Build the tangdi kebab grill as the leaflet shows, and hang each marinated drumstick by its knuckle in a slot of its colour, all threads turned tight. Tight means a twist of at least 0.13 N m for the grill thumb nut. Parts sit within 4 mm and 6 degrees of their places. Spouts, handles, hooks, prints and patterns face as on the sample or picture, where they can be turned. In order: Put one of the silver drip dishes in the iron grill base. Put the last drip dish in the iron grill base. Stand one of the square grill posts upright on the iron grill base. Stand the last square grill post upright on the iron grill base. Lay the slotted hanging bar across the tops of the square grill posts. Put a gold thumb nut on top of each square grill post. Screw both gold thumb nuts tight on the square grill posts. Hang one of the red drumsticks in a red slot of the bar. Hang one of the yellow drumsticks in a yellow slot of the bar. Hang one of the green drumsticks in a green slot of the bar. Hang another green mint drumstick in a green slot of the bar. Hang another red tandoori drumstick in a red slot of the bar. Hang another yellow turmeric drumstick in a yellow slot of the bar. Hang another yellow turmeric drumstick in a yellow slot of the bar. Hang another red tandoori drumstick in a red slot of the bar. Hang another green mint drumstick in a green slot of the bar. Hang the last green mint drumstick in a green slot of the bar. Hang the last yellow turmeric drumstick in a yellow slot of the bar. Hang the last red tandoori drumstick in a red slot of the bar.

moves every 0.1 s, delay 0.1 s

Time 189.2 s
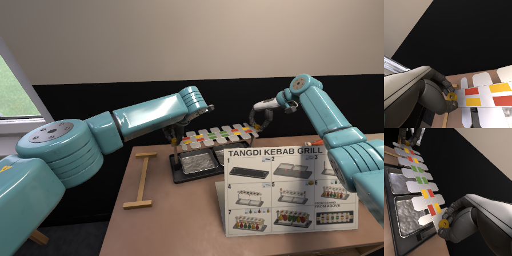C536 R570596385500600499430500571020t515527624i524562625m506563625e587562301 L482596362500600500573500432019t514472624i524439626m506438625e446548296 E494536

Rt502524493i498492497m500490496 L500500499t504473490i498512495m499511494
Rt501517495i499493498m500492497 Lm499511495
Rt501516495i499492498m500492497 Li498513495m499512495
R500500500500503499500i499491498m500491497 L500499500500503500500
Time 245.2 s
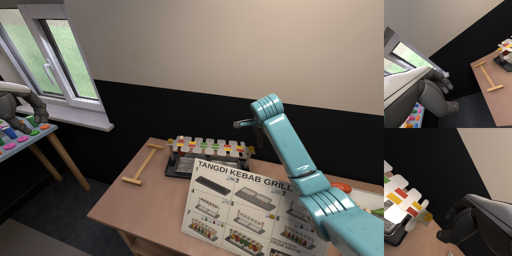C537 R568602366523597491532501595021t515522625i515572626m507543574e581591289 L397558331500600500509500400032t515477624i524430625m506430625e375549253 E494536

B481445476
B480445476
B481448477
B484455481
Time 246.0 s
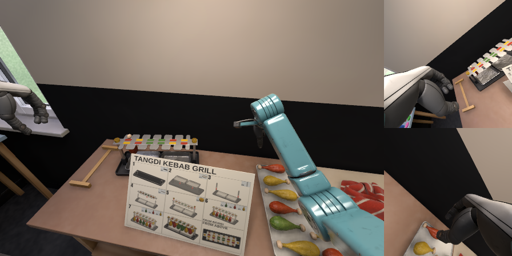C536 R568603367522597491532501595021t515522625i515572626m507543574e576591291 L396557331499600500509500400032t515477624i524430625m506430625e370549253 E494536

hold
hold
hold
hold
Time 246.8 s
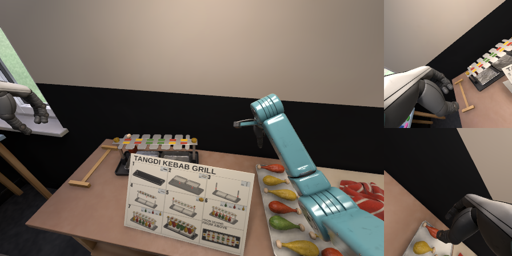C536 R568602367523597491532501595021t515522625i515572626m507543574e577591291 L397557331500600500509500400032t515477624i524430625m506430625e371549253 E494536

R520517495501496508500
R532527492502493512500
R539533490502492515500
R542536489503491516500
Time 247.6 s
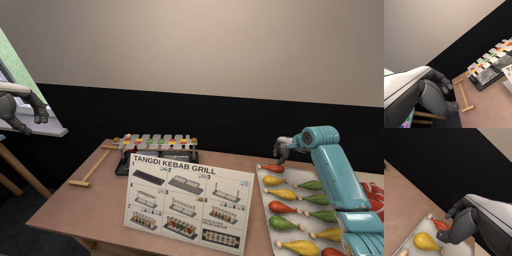C536 R594626360488599498511503599021t515522625i515572626m507543574e596600268 L397557331500600500509500400032t515477624i524430625m506430625e371549253 E494536

R540535490503492516500
R531528492503493513500
R522520495502495509500
R512511498501497504500
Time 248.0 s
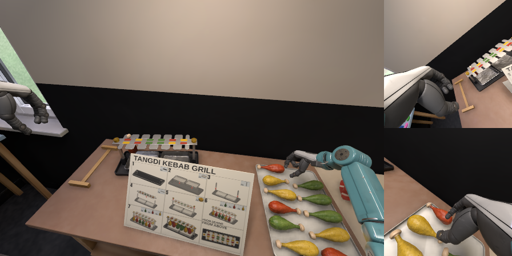C536 R608639357468595500499500600021t515522625i515572626m507543574e601597267 L397557331500600500509500400032t515477624i524430625m506430625e370549253 E494536

R504504499500499501500
hold
hold
hold
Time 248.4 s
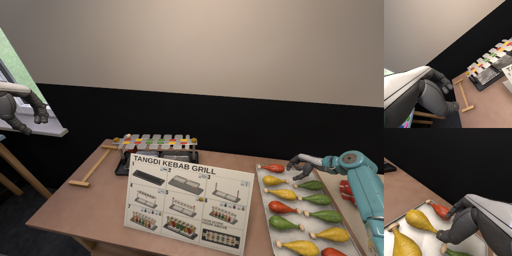C536 R610640356466594500498500600021t515522625i515572626m507543574e601597267 L397557331500600500509500400032t515477624i524430625m506430625e371549253 E494536

hold
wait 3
R499499500
hold
hold
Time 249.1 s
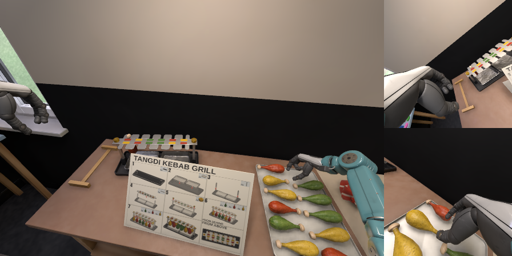C536 R610640356466594499498500600021t515522625i515572626m507543574e601597267 L397557331500600500509500400032t515477624i524430625m506430625e371549253 E494536

hold
R500510500
R500520500
R499526501
R499526501
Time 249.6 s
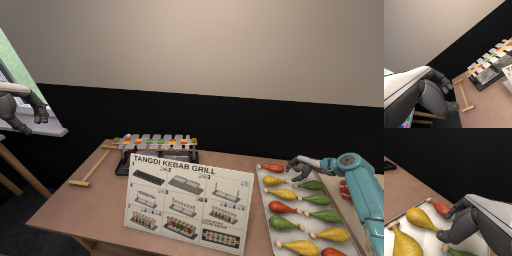C536 R610647356466594499498500600021t515522625i515572626m507543574e600598268 L397557331500600500509500400032t515477624i524430625m506430625e371549253 E494536

R499525501
R500521500
R500513500500500500500
hold
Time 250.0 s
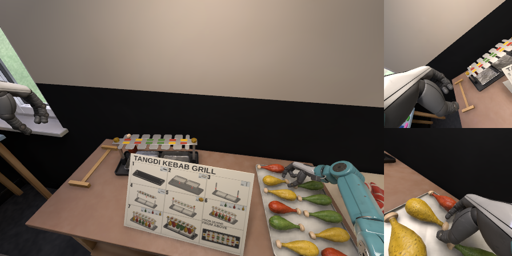C536 R610655356466594499498500600021t515522625i515572626m507543574e598597270 L397557331500600500509500400032t515477624i524430625m506430625e371549253 E494536

hold
Rt500504500i500496500
Rt500506500i500494500
Ri500494500
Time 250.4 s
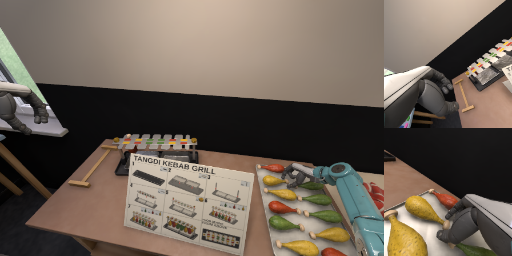C536 R609656357466594499498500600017t515524625i515569626m507543574e598597270 L397557331500600500509500400032t515477624i524430625m506430625e371549253 E494536

Rt500505500i500494500
Rt500505500i500494500
Rt499505500i500494500
Rt500505500i501493500
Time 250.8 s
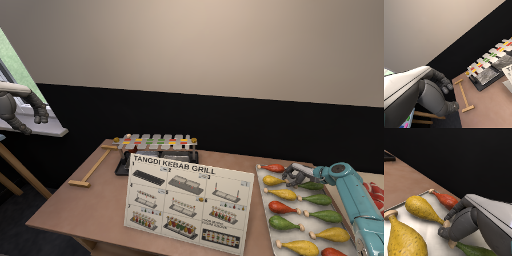C536 R609656357466594499498500600009t515529625i515563626m507543574e598597270 L397557331500600500509500400032t515477624i524430625m506430625e371549253 E494536

Rt500503499i501495499
Rt501507498i501492497m500500497
Rt501508497i501492496
R500499500t501511497i501490497m500500497
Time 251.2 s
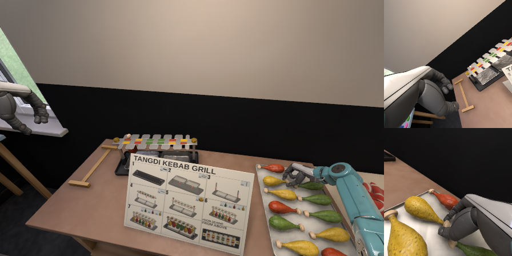C536 R609656357466594499498500600007t515530625i516561625m507543572e598597270 L397557331500600500509500400032t515477624i524430625m506430625e371549253 E494536

R499490500500500496500m500500497
R497479500500500492500m500500497
R492467500500500487500
R489459500500500484500m500500497
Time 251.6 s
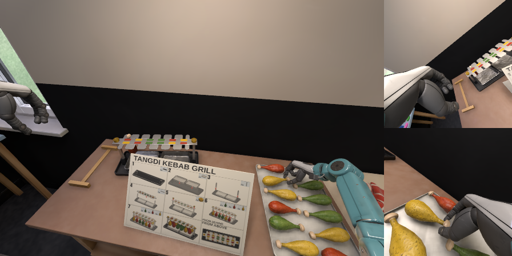C536 R608648357476597499498500600007t515530624i515561626m507544569e599600266 L397557331500600500509500400032t515477624i524430625m506430625e370549253 E494536

R486455500501500482500
R483454500501499482500
R481455500500500482500m500500497e500498503
R483454501500500482500e498496510
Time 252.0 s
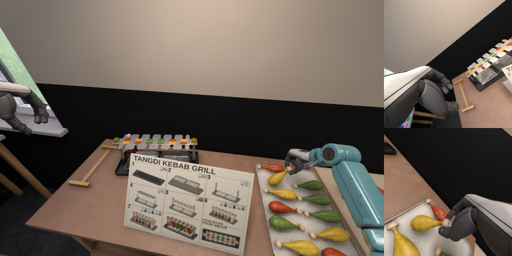C536 R603630356502600500498500600006t515531624i515560626m507544566e601600263 L397557331500600500509500400032t515477624i524430625m506430625e370549253 E494536

R489453505500502484500e499490518
R498452510499505485500m500501498
R508453515499509487500
R516455518498510489500
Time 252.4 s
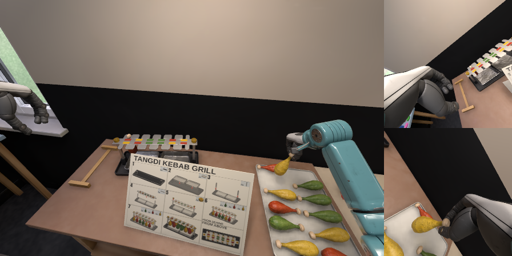C536 R602610360524597498505501600007t515531624i515560626m507545564e600594273 L397557331500600500509500400032t515477624i524430625m506430625e370549253 E494536

R520456519498511490500
R519459518499510491500
R515467515499508493500
R511476511500506495500
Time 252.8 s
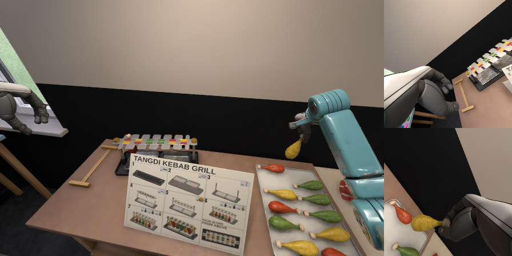C536 R611592367536593491520502598007t516531624i515560626m507545563e599583285 L397557331500600500509500400032t515477624i524430625m506430625e371549253 E494536

R506487506500504497500
hold
hold
hold
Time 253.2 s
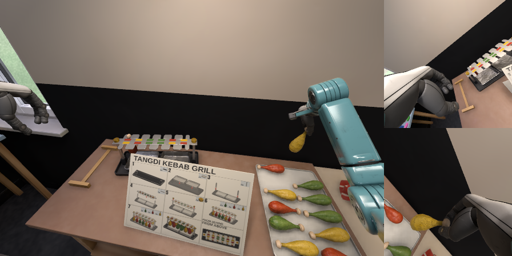C536 R612590368538592490523501597007t516531624i515560626m507545563e598580288 L397557331500600500509500400032t515477624i524430625m506430625e370549253 E494536

hold
hold
hold
B501503501
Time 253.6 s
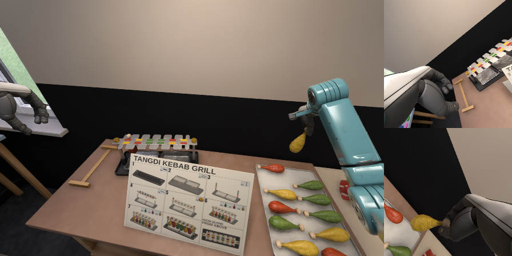C536 R612590368538592490523501597007t516531624i515560626m507545563e598580288 L397557331500600500509500400032t515477624i524430625m506430625e370549253 E494536

B503509502
B507519504
B511529506
B514539508
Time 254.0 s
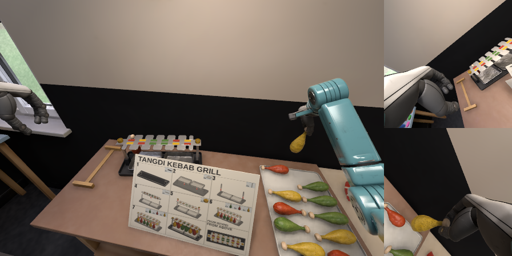C536 R612590368538592490523501597007t516531624i515560626m507545563e600580287 L396557331499600500509500400032t515477624i524430625m506430625e372549253 E494536

B516546510
B518553512
B520558513
B522561513
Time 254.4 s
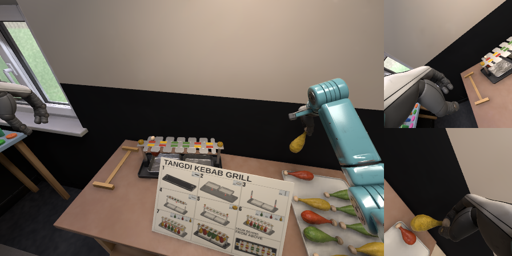C536 R612590368538592490523501597007t516531624i515560626m507545563e598580288 L396557331500600500509500400032t515477624i524430625m506430625e370549253 E494536

B523562513
B522562514
B521561514
B520558513
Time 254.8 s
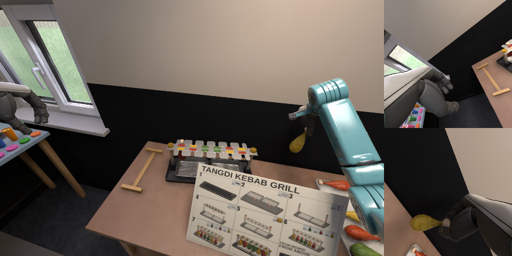C536 R612590368538592490523501597007t516531624i515560626m507545563e598580287 L397557331500600500509500400032t515477624i524430625m506430625e371549253 E494536

B519553511
B517547510
B514539509
B511530507
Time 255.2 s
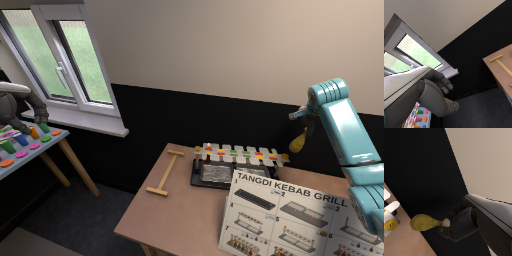C537 R612590368538592490523501597007t516531624i515560626m507545563e599580287 L397557331500600500509500400032t515477624i524430625m506430625e371549253 E494536

B507521504
B504511502
hold
hold
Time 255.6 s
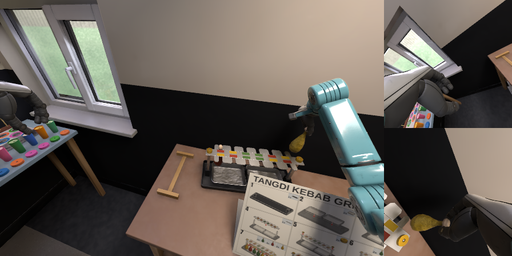C536 R612590368538592490523501597007t516531624i515560626m507545563e599580288 L397557331500600500509500400032t515477624i524430625m506430625e371549253 E494536

hold
hold
hold
hold
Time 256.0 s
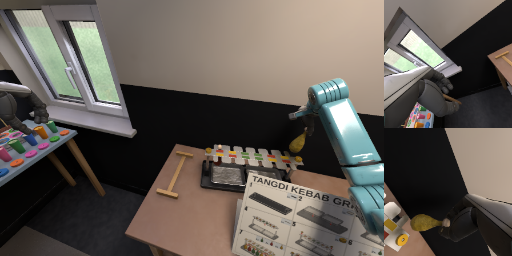C536 R612590368538592490523501597007t516531624i515560626m507545563e598580288 L397557331500600500509500400032t515477624i524430625m506430625e371549253 E494536

hold
R489497505
R475494511500501499500
R461492517
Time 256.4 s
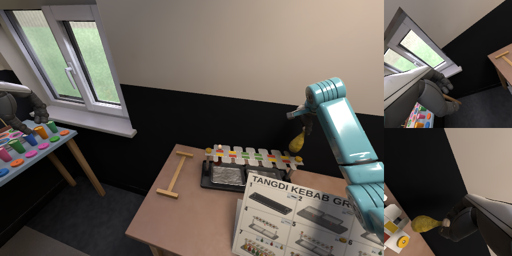C536 R607589371538592490523501597007t516531624i515560626m507545563e595579290 L397557331500600500509500400032t515477624i524430625m506430625e370549253 E494536

R453493521500501498500
R449497523500501497500
R448502523501502497500
R449509522501502497500
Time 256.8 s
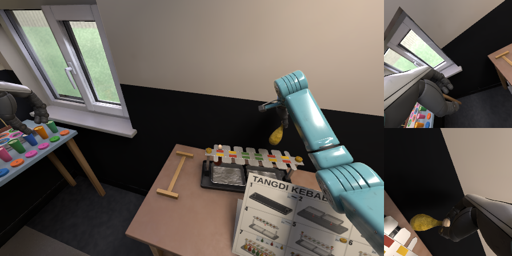C536 R584588381541590489526500597007t516531624i515560626m507545563e581575299 L397557331500600500509500400032t515477624i524430625m506430625e371549253 E494536

R450515521501502497500
R451520519501502497500
R451524516501502497500
R453529507500502497500
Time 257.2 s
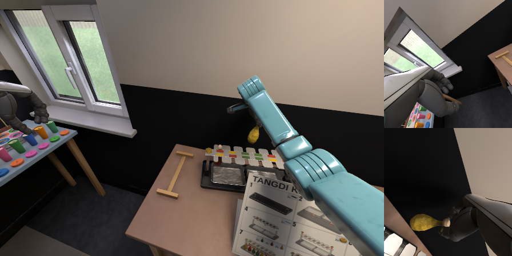C536 R567596387545589489529498596007t516531624i515560626m507545563e563572304 L397557331500600500509500400032t515477624i524430625m506430625e371549253 E494536

R456533497500501498500
R461536488
R466535481501500499500
R474528476
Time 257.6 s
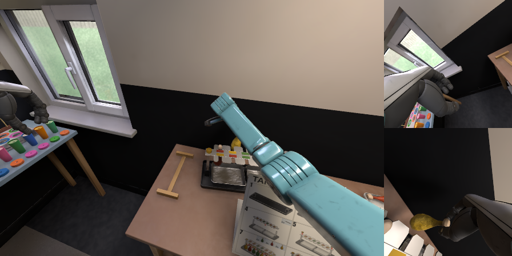C536 R550610384547588488530497595007t516531624i515560626m507545563e553578301 L397557331500600500509500400032t515477624i524430625m506430625e371549253 E494536

R482519473
R490510475
R495505480
R498502488
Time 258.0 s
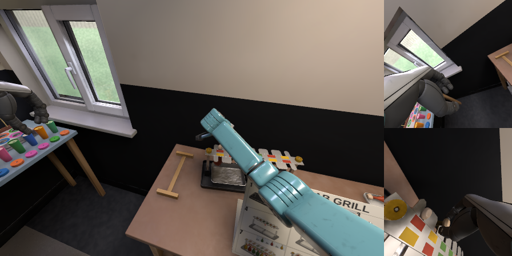C536 R544616373547588489529496596007t516531624i515560626m507545563e554587296 L397557331500600500509500400032t515477624i524430625m506430625e370549253 E494536

hold
hold
hold
hold
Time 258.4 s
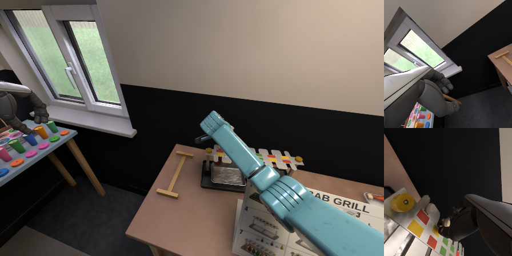C536 R544616373547588489530497595007t516531624i515560626m507545563e555588295 L397557331500600500509500400032t515477624i524430625m506430625e371549253 E494536

hold
R500500500
hold
hold
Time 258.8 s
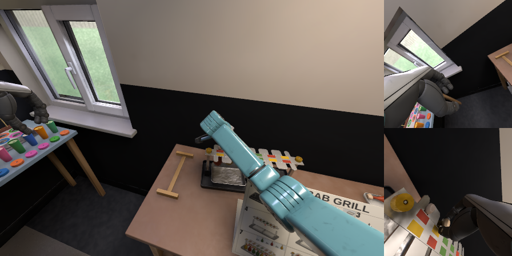C536 R544616373547588489530497595007t516531624i515560626m507545563e555588295 L397557331500600500509500400032t515477624i524430625m506430625e371549253 E494536

hold
hold
R501500500
hold
hold
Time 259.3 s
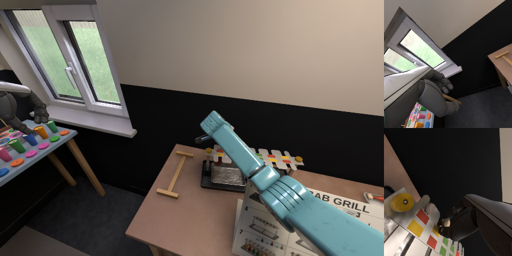C536 R545616373547588489530497595007t516531624i515560626m507545563e555588295 L397557331500600500509500400032t515477624i524430625m506430625e371549253 E494536

hold
R500501501
R500502501t501507499i501493498
Rt500502500i500498500
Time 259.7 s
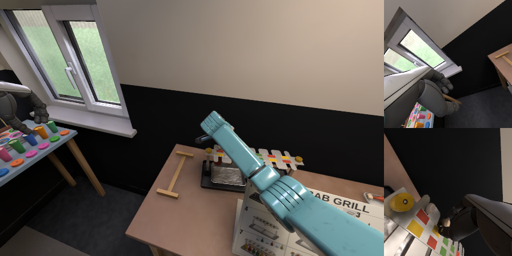C536 R545616373547588488530497595007t516531624i515561626m507545563e555588295 L397557331500600500509500400032t515477624i524430625m506430625e371549253 E494536

Rt500499500i500501500
R500501500t500499500i500501500
Rt500498499i500501499
Rt501497500i500502500
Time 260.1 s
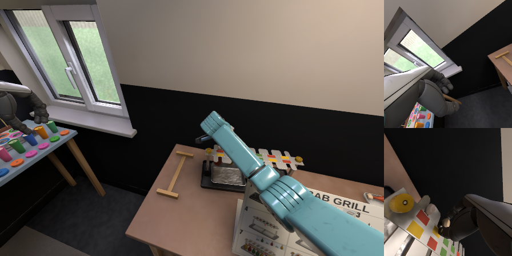C536 R545616373547588489530497595009t515530624i515563626m507545563e555588295 L397557331500600500509500400032t515477624i524430625m506430625e371549253 E494536

Rt501494500i500507500m500500502
Rt501489500i500510500m500499505
Rt501489500i500507499m500499504
Rt501490500m499499507
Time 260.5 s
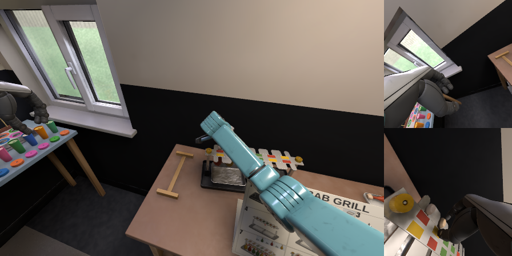C536 R545616373547588489530497595021t515521624i515571626m507544567e555588295 L397557331500600500509500400032t515477624i524430625m506430625e371549253 E494536

Rt500494500m499500506
Rm500500506
R500498500m500500502
R500489500t501499500m500500502
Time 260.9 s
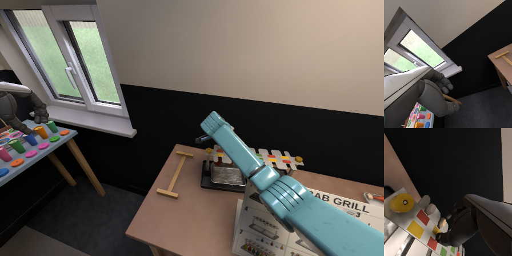C536 R545616373547588488530497595027t515516624i515572625m506543573e555588295 L397557331500600500509500400032t515477624i524430625m506430625e371549253 E494536

R502478499500500501500t501503500
R511470493500497504500t500506500e519498502
R521467486500494508500
R530468481500491511500
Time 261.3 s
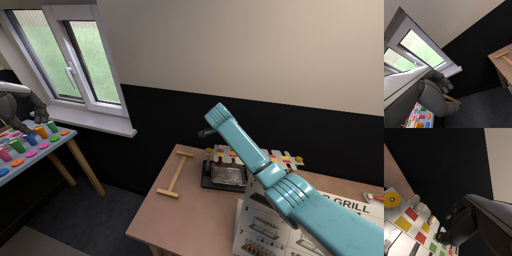C536 R549605370542590491526498597022t515520624i515572625m506543574e562588296 L397557331500600500509500400032t515477624i524430625m506430625e371549253 E494536

R534470478500490513500
R535471476500490514500
R536471476500490514500
R536471477500489514500
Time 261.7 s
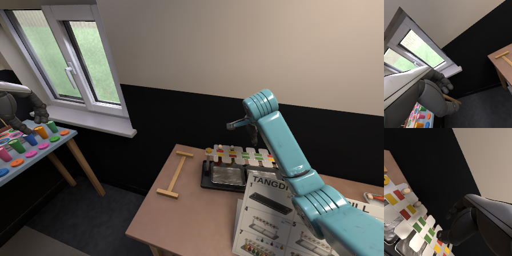C536 R562593361525597497511501599021t515522624i515572625m506543574e577591290 L397557331500600500509500400032t515477624i524430625m506430625e371549253 E494536

R536471477500489513500
R535472478500490513500
R533474479500490512500e534490491
R526480483500492510500e536488490
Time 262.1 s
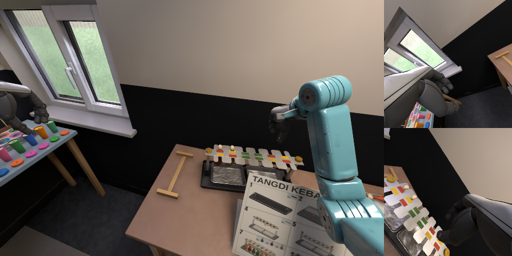C536 R576581352507600500495500600021t515522624i515572625m506543574e589589286 L397557331500600500509500400032t515477624i524430625m506430625e371549253 E494536

R519485488500495507500e529489491
R509492494500497504500e514493495
hold
R500500500
